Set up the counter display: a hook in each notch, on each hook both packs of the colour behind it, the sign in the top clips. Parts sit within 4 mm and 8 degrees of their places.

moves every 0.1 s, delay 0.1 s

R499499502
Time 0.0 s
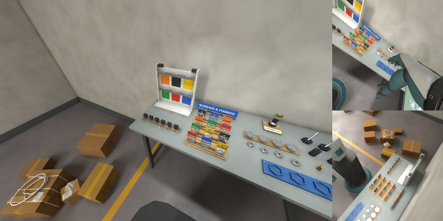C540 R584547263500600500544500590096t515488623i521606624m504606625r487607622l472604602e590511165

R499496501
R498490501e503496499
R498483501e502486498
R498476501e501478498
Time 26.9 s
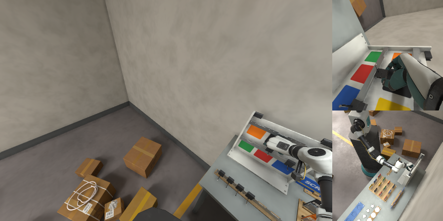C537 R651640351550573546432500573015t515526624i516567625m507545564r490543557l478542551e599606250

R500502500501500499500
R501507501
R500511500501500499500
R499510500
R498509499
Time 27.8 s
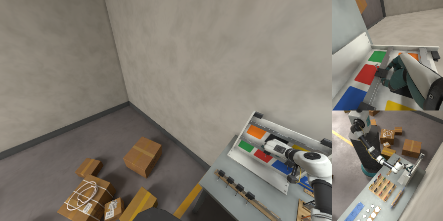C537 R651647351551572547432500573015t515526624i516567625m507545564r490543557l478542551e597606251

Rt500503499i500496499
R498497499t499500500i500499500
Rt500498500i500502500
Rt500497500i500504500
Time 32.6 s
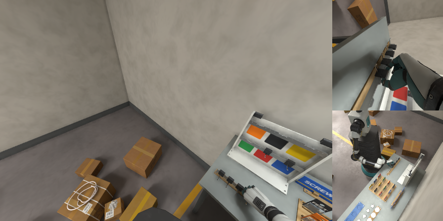C537 R610676304551573546432500574016t515525624i515568626m507544574r490540566l478539559e578627194

Rt501506499i501493498
Rt501507499i501493499m500500497r500500497
Ri501493499m500500497r500500497l501501498
Rm500500497l500501498
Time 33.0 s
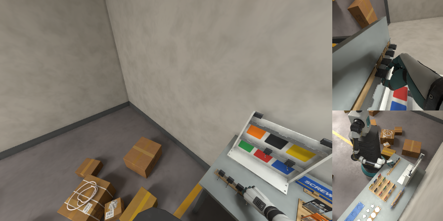C537 R610676304551573546432500574014t515526624i515567625m507544570r490540562l479539556e578627194

R499494500m500500497r500500497l500500498
R499484501m500500497r500500497l500500498
R501474504
R503467510m500500497r500501498l500501498
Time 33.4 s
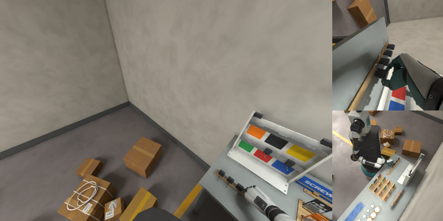C537 R610671305551573546432500574014t515526624i515567626m507544566r490540559l479540553e581625193

R507467522
R512472537
R516479547t500507498m500501499r499501499l500501499
R518480552
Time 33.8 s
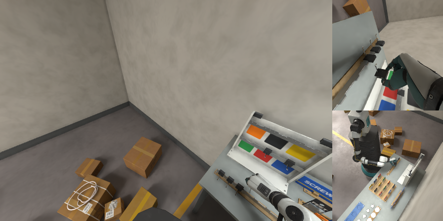C537 R614661315551573546432500574014t515526624i515567626m507544564r490541558l478541552e585624200

R518480552t500509498i501491498r500501499
R517479550t500511498i501489497r500502499
R517479550t501512497i502488496m500500499
R517479550t501514497i502486496
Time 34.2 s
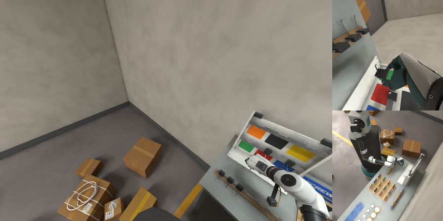C537 R623652338550573546432500574014t514526624i515566625m507545563r490543556l478542551e587624229

R517479550t502516496i502485496
R517479549t502517495i502484495
R516480545
R514482539
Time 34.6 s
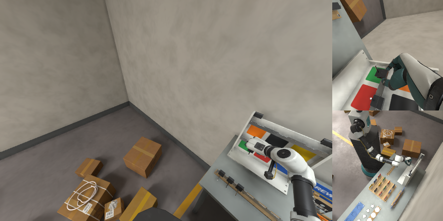C537 R629646357550573546432500574014t515527624i515566625m507545563r490543556l478542551e588617247

R510486530
R506490521
R503493512
Rt501511497i502489497
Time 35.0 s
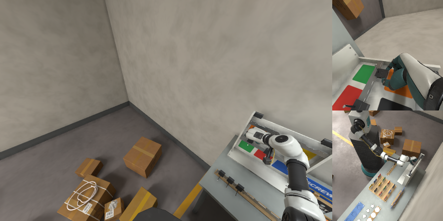C537 R634641369550573546432500574013t515527624i515566625m507545563r490543556l478542551e590605263

Rt501506499i501494499
R498498499
Rm500500501
hold
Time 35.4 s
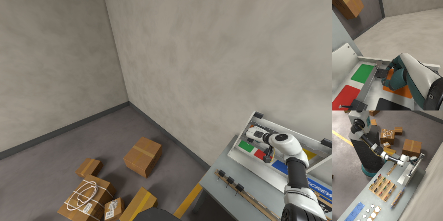C537 R634641369551573546432500574015t515526624i515567625m507545563r490543556l478542551e590605263

hold
hold
hold
R498498498
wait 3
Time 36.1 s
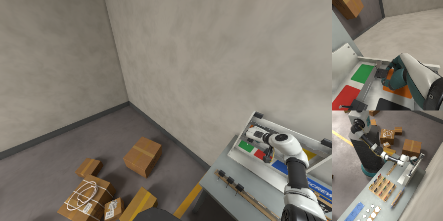C537 R634641369551573546432500574015t515526624i515567625m507545564r490543556l478542551e590605263

R500502500
R500507501501500499500
R499510500
R498511500
R499509499
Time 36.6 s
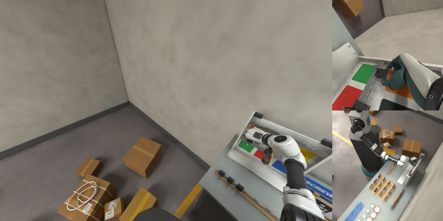C537 R634644369551572547432500574015t515526624i515567625m507545564r490543556l478542551e589605263

R499506500
R499502499
hold
R498499499
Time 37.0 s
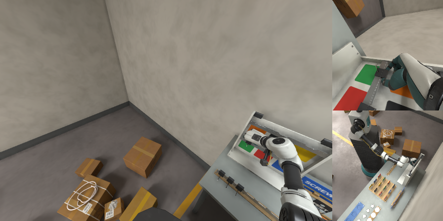C537 R635647369551572547432500574015t515526624i515567625m507545564r490543556l478542551e589605264

hold
hold
Rt500504499i500496499
R498498499t501500500i501500500
Rt500498500i500502500
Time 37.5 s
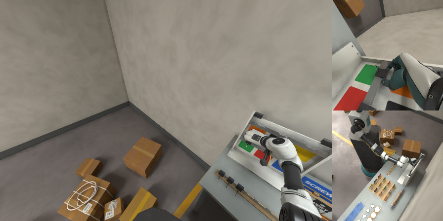C537 R634647369551572547432500574015t515525624i515567625m507545564r490543556l478542551e589605264

Rt500496500i500504500
hold
Ri500503500
Ri500502500
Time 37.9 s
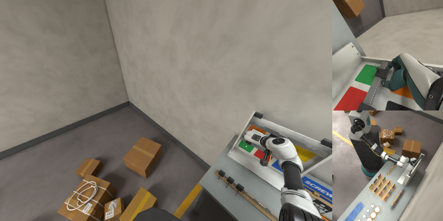C537 R634647369551572547432500574020t514522624i515571625m507545564r490543556l478542551e589605263

R496494497
R491488493
R487485487i500501500
R483487482m500499505r500500503l500500503
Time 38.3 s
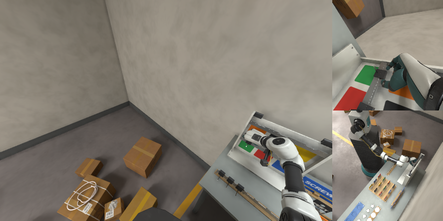C537 R632645367551572547432500574021t515522624i515572625m507545564r490543556l478542551e589607261

R480495474m500500506r500498506l500499504
R477507465m500500506r500499504l501498506
R474517459i500499500m499500506r500498506
R473521457500500501500l500500502
